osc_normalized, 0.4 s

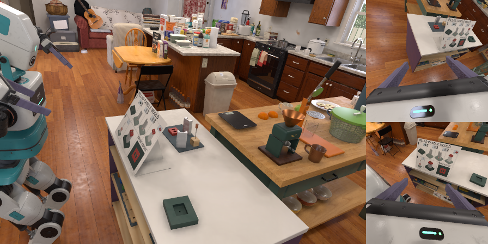R 232 -283 391, 57 52 -64, 56 -81 -16, 128. L 205 430 325, 67 -32 -67, -2 -91 41, 128. Base. Camera 525 -1177 793, 24 85 -47, 97 -22 10

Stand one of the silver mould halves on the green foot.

[0.003, 0.002, 0.234, 0.000, 0.000, 0.000, -1.00, -0.001, 0.000, 0.231, 0.000, 0.000, 0.000, -1.00, 0.000, 0.000, 0.000]
